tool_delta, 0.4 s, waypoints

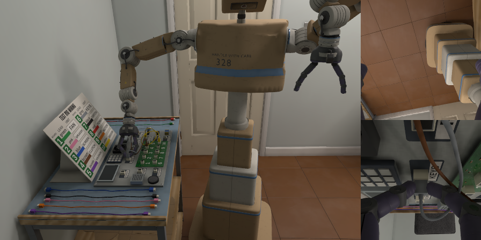R -286 735 1126, -2 76 -65, 100 -3 -7, 9, tips 0 -13 145, 0 13 145. L 467 356 913, 0 100 0, -96 0 27, 126, tips 0 75 146, 0 -74 147. Base. Camera 772, -2 45 89, 100 5 0

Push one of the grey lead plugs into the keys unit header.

R502501502500501500491t500529482i500458471 L501500500 B500500500
